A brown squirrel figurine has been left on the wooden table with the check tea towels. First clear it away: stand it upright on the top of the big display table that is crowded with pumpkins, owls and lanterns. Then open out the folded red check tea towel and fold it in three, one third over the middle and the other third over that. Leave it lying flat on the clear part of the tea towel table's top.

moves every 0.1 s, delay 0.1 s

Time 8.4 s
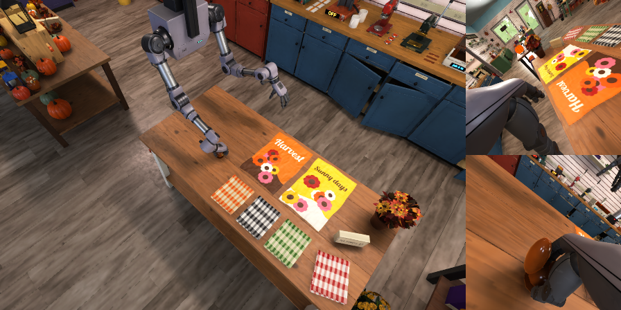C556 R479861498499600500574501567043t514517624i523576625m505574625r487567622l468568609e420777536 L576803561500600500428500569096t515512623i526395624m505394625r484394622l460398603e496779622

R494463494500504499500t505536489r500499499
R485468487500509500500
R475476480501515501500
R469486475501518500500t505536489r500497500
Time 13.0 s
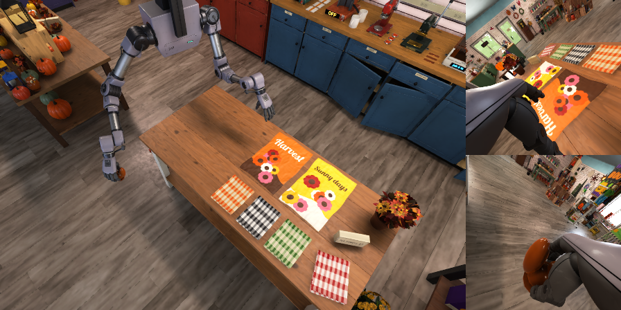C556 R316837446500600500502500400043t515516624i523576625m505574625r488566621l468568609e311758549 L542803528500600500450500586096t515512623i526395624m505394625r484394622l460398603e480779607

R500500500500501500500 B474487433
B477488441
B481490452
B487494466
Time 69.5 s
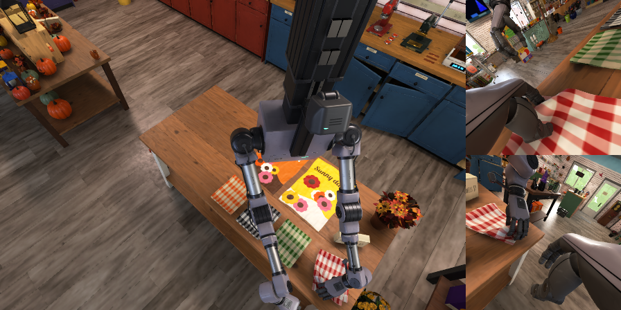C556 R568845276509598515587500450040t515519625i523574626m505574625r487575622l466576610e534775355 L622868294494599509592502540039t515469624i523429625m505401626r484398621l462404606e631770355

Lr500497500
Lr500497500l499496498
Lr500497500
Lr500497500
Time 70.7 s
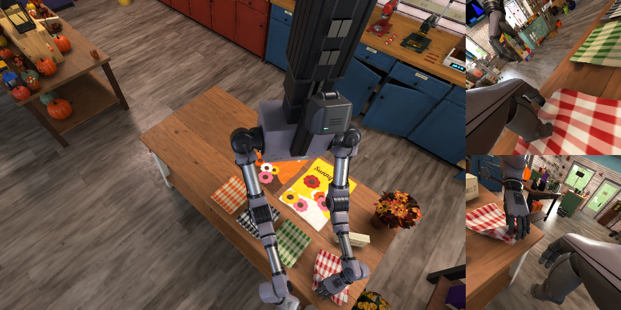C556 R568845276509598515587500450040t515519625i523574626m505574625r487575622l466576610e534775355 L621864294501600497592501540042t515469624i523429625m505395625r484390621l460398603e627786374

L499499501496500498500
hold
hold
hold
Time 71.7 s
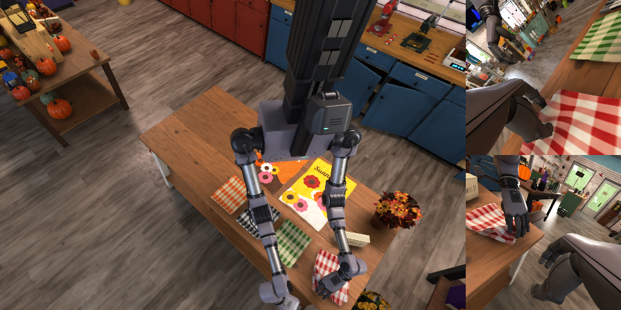C556 R568845276509598515587500450040t515519625i523574626m505574625r487575622l466576610e534775355 L621863294504599490592501540038t515469624i522432625m505400625r484398622l461401605e626789379

Li500504500m500506500r500504500l501505502
Lt500499500i500505500m500506500r500504500l501505502
Li500505500m500505500r500504500l501503501
Li500505500m500505500r500504500l500502501
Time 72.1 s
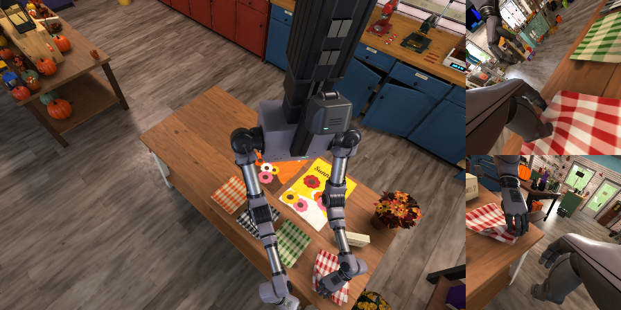C556 R568845276509598515587500450040t515519625i523574626m505574625r487575622l466576610e534775355 L621863294504599490592501540032t515469624i522437625m505407625r485402622l462407608e626789379

Li500505500m500505500r500504500l501504501
Li500505500m500505500r500505500l502507501
Li500505500m500505500r500505500l502507501
Lt500499500i499506500m500505500r500505500l501506500
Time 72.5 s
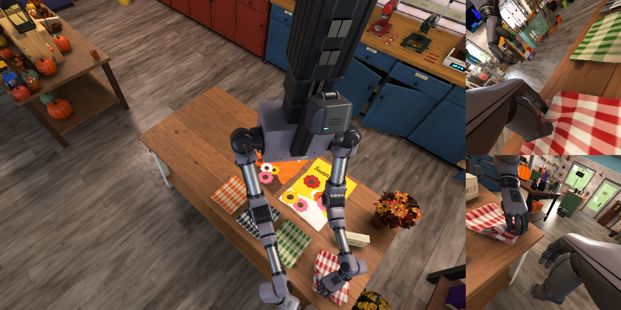C556 R568845276509598515587500450040t515519625i523574626m505574625r487575622l466576610e534775355 L621863294504599490592501540024t515468624i521443626m505414625r485409622l464415609e626789379

Li499506500m500505500r500505500l501505500
Li499506499m500505500r500505500l501505500
Lt500498500i499506498m500505500r500505500l501505500
Lt500497500m500505500r500505500l501505500
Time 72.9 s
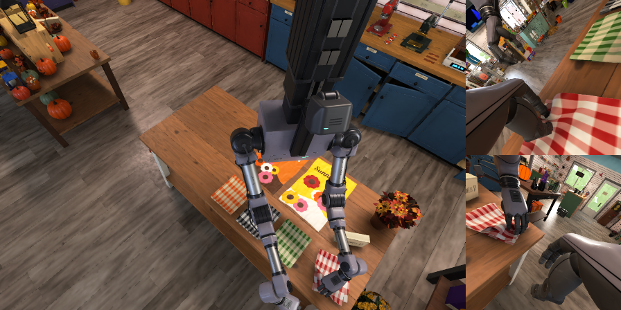C556 R568845276509598515587500450040t515519625i523574626m505574625r487575622l466576610e534775355 L621863294504599490592501540017t515468624i521450625m505421625r486415622l465421609e626789379

Lm500505500r500505500l501505500
Lt500496500m500504500r500505500l501505500
Lt500496500m500504501r500505500l501505500
Lt500495500m500504501r500505500l501505500
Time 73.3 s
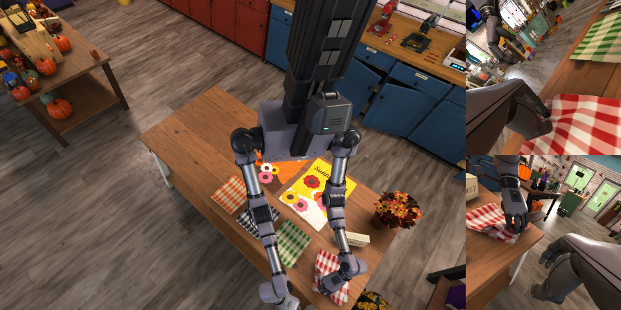C556 R568845276509598515587500450040t515519625i523574626m505574625r487575622l466576610e534775355 L621863294504599490592501540012t515466625i521451625m505426625r486420622l466427609e626789379

L500498500t500494499m500505500r500505500l501505500
L502492501t500493499i500499500m500506499r500505500l501505500
L503487502500500502500t500493499m500506499r500505500l501505500
L504484502500500503500t500493499m500505500r500505500l501505500
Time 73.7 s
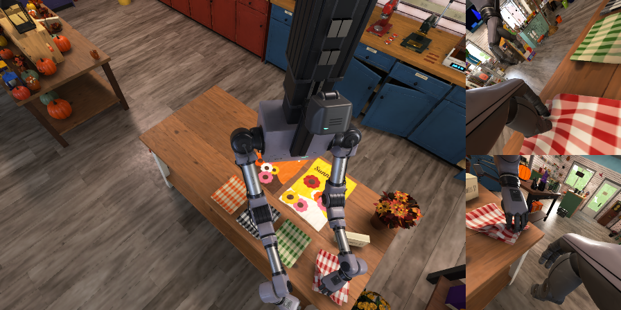C556 R568845276509598515587500450040t515519625i523574626m505574625r487575622l466576610e534775355 L621861294503599490592501540007t515463625i521449626m505433625r487427622l468434609e626790381

L503484501500500503500t500492499m500504500r500505500l501505500
L503484501500500502500m500504500r500505500l501505500
L503487501500501502500i500502499m500505500r500505500l501505500
L502493501t501499499m500505500r500505500l501505500
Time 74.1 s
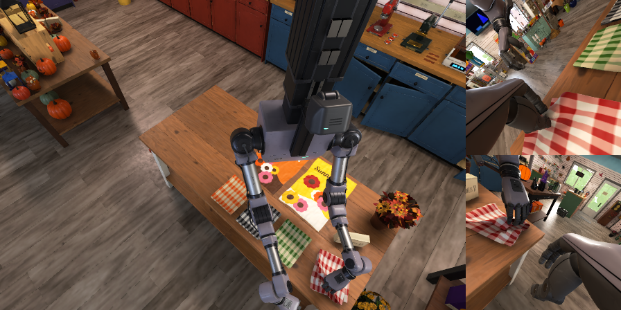C556 R568845276509598515587500450040t515519625i523574626m505574625r487575622l466576610e534775355 L622855295500599490592504540003t514460626i521446626m505438625r487433622l469440609e628791382

Lm500505500r500505500l501505500
Li500503499m500505500r500506500l501505500
Lm500505500r500506500l501506500
Lm500505500r501506500l501506500
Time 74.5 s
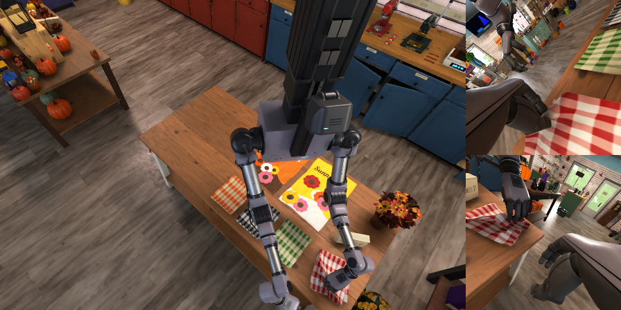C556 R568845276509598515587500450040t515519625i523574626m505574625r487575622l466576610e534775355 L623853295499599490592505539000t515461625i521447626m505444625r488439622l470446610e629791383

Lm500505500r501506500
Lm500506499r501506500
Lt500496499m500504499r501506500
Lt501487496i499506498m500503498r501506499
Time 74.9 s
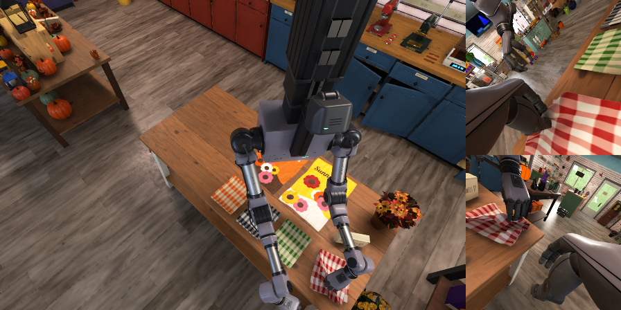C556 R568845276509598515587500450040t515519625i523574626m505574625r487575622l466576610e534775355 L623853295499599490592505539000t515462625i521447626m505449626r489448622l472452610e629791383

Lt502479492i499510496m500504497
Lt503474489i499513494m500506496
Li499513495r500501500
hold
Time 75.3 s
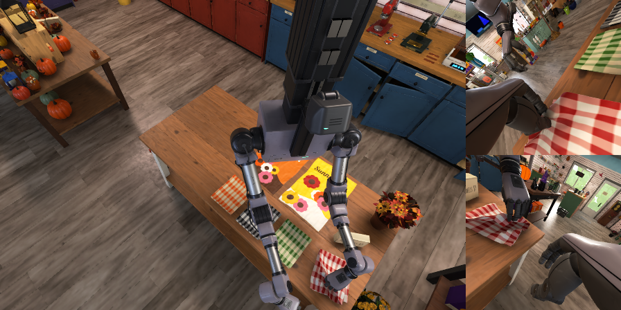C556 R568845276509598515587500450040t515519625i523574626m505574625r487575622l466576610e534775355 L623853295499599490592505539000t515460625i521447626m505448626r489453621l472452610e629791383

Lt503476490
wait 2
R495500500500502500500 L505495505500500502500
R490501501499505500500 L511490512499500504500
R484503504499507500500 L518486518499500506500
R479505506499509500500 L520484521499500507500
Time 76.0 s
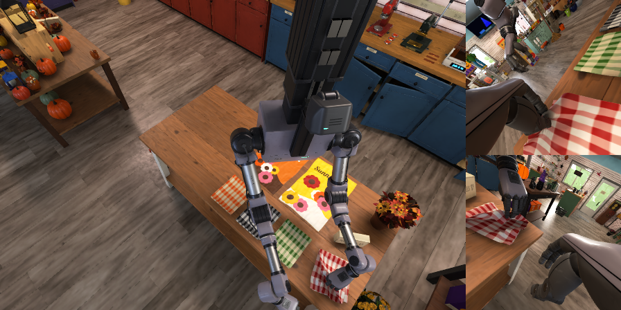C556 R565845276509599514584500446040t515519625i523574626m505574625r487575622l466576610e532779358 L625850298495599489592509539000t515460625i521447626m505448626r489453621l472452610e634793388

R474504505498512500500 L521482522499500508500
R471504505497513501500 L521482522499500508500
R469506506497514501500 L522482523499501508500
R470505506498513500500 L521482522499501508500
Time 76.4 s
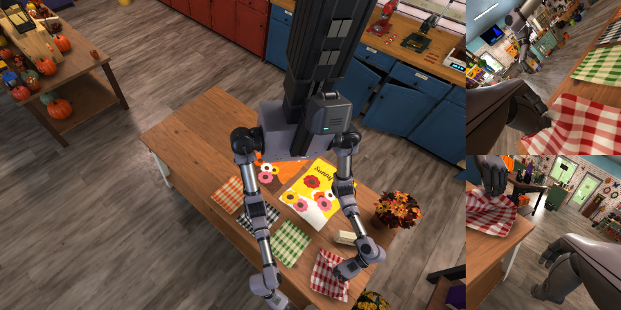C556 R555846277510599510575498434040t515519625i523574626m505574625r487575622l466576610e529785366 L633844306486598488590518539000t515460625i521447626m505448626r489453621l472452610e644793396

R470505505498513500500 L521482521499500508500
R471505505498513500500 L521483522499500508500
R476504505498511501500 L521483522499500508500
R481503504498509501500 L519483521499500508500
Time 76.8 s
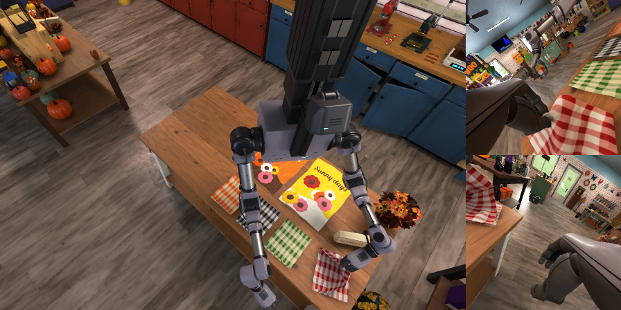C556 R543848280512599504561496421040t515519625i523574626m505574625r487575622l466576610e523791375 L641836315475596486588529538000t515460625i521447626m505448626r489453621l472452610e660790407

R486502502499506500500 L516486516499500507500
R490502501499504500500 L512491511500501505500
L505496505
R499500500
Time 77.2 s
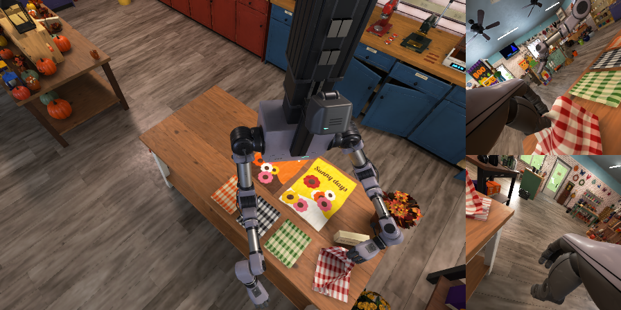C556 R536849281512599501553495415040t515519625i523574626m505574625r487575622l466576610e520793379 L648830322466593485585537537000t515460625i521447626m505448626r489453621l472452610e672783414

hold
L500500500
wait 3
L498500498 B500500502
L495500497 B499501504
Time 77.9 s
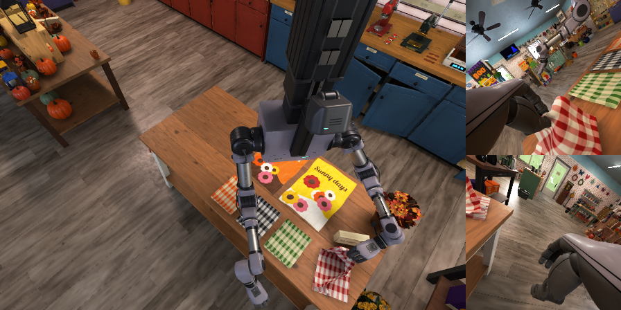C556 R536849281512599501553495415040t515519625i523574626m505574625r487575622l466576610e520793379 L648830323466593485585537537000t515460625i521447626m505448626r489453621l472452610e673783414

L493500495500501500500 B499502506
L492500495500502500500 B499503508
L490500493500502500500 B500503511
L488500492500503500500 B499503513
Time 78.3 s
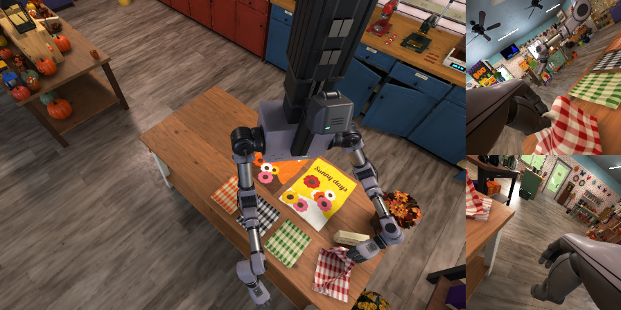C556 R540849280512599501554495416040t515519625i523574626m505574625r487575622l466576610e522793379 L648830323466593485585537537000t515460625i521447626m505448626r489453621l472452610e670785414

L485500490500503500500 B499504514
L484500489500503500500 B499505516
L482500488500503500500 B499505518
L481500487500504500500 B498505519
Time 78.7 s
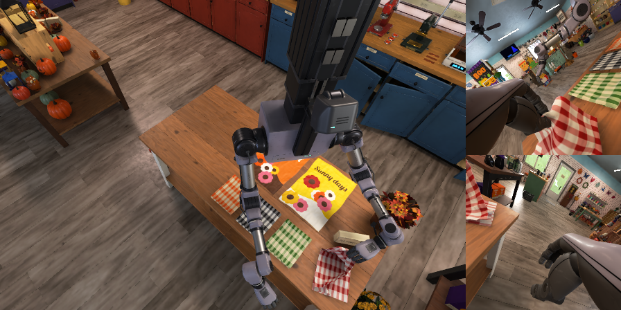C556 R548849280511599502558495419040t515519625i523574626m505574625r487575622l466576610e526793377 L648830323465593485585538537000t515460625i521447626m505448626r489453621l472452610e666788413

L479500487500504500500 B498506520
L478500486500504500500 B498506521
L478499485500505499500 B499507523
L476500484500505500500 B498507524
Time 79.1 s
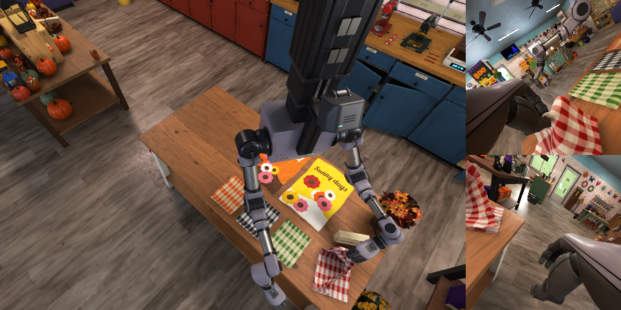C556 R558849280511599502562495422040t515519625i523574626m505574625r487575622l466576610e530793376 L647830323465593485585538537000t515460625i521447626m505448626r489453621l472452610e662791412

L476500484500505500500 B498507524
L476500485500505500500 B498507524
L475499484500505500500 B498507524
L475500483500505500500 B498507525
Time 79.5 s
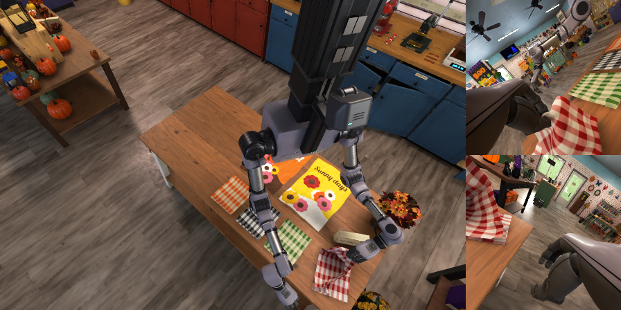C556 R572849281511599503568495427040t515519625i523574626m505574625r487575622l466576610e538793374 L647830323465593485585538537000t515460625i521447626m505448626r489453621l472452610e655792409

L475500484500505499500 B498507525
L475500484500505499500 B498507525
L477500485500504500500 B498507523
L478499485500504500500 B498506522
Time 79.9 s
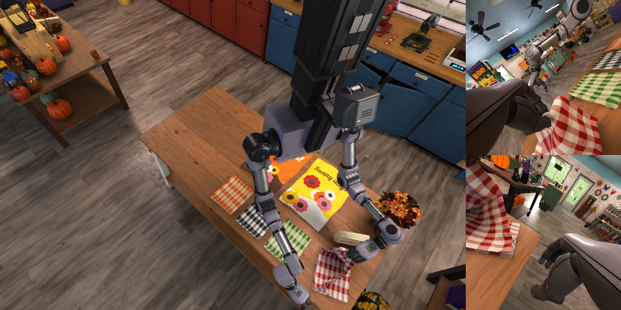C556 R586849283511599504573495432040t515519625i523574626m505574625r487575622l466576610e544793374 L647830323466593485585537537000t515460625i521447626m505448626r489453621l472452610e651790407

L478500486500505500500 B499506522
L478500486500505500500 B499506521
L481500487500504500500 B499506520
L483499488500503500500 B498505518
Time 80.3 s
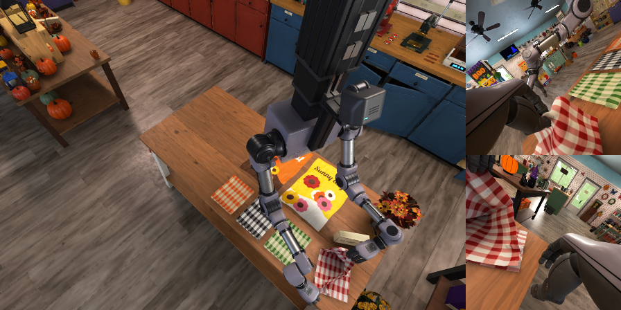C556 R597849285511599505578495437040t515519625i523574626m505574625r487575622l466576610e550793373 L647830322465593485585538536000t515460625i521447626m505448626r489453621l472452610e649788406

L483500489500503500500 B498505517
L485500490500503500500 B499504515
L487500492500503500500 B499504513
L489500492 B499503511
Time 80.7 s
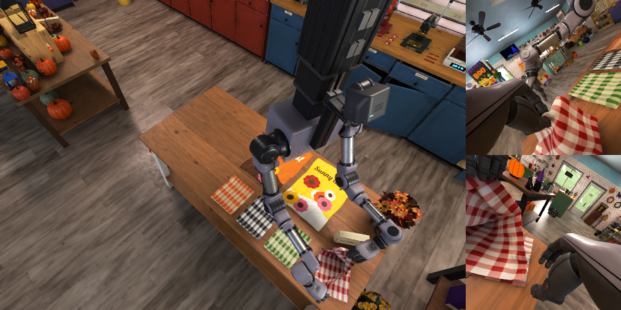C556 R605849288510599505580495440040t515519625i523574626m505574625r487575622l466576610e553793373 L647830323465593485585538537000t515460625i521447626m505448626r489453621l472452610e648786405

L490499494500501500500 B499503509
L493500496500501500500 B500502507
L496500497 B500501505
L498500498500501500500 B500501503
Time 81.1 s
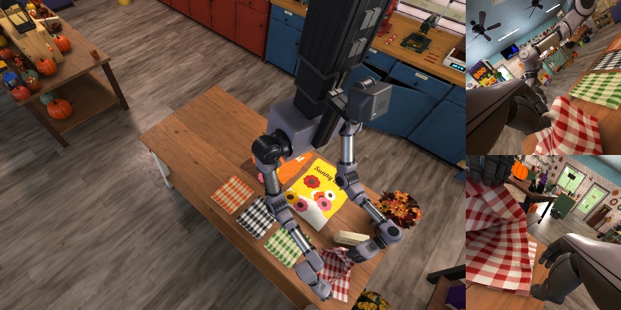C556 R610849289510599505582495443040t515519625i523574626m505574625r487575622l466576610e556793373 L648830323466593485585538537000t515460625i521447626m505448626r489453621l472452610e647785405

hold
hold
hold
hold
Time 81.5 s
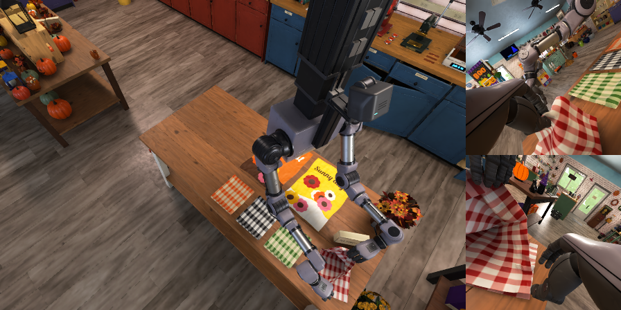C556 R611849290510599505582495443040t515519625i523574626m505574625r487575622l466576610e557793373 L648830323465593485585538537000t515460625i521447626m505448626r489453621l472452610e647785405

hold
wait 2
R505506500
R511513500
R513516502
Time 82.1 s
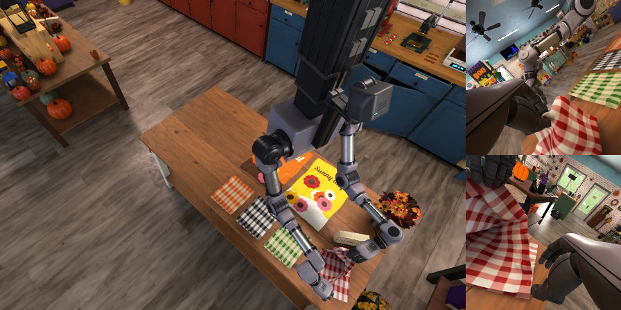C556 R612851290510599505582495443040t515519625i523574626m505574625r487575622l466576610e558793373 L648830323465593485585538537000t515460625i521447626m505448626r489453621l472452610e647785405

R511517503
R508517505
R507516506
R506514506
